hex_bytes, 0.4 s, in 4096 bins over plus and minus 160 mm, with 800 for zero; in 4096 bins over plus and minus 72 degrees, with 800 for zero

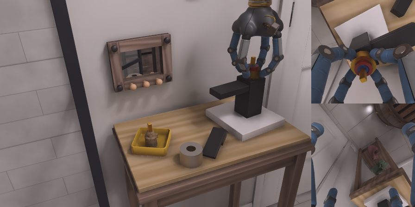R 611 317 769, 0 100 0, -88 0 -48, 195, tips 0 -110 179, 109 0 179, 0 109 179, -109 0 179. L 270 296 747, -1 100 0, -71 0 -71, 47, tips 0 33 178, 32 -1 178, 0 -33 178, -34 0 178. Base. Camera 485, -3 46 89, 100 7 0

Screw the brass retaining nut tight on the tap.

8008008008008008000008008008008008008008008008008008008007FB7FD8017F97FCB1BD67800800800800800800800800800800800800800800800
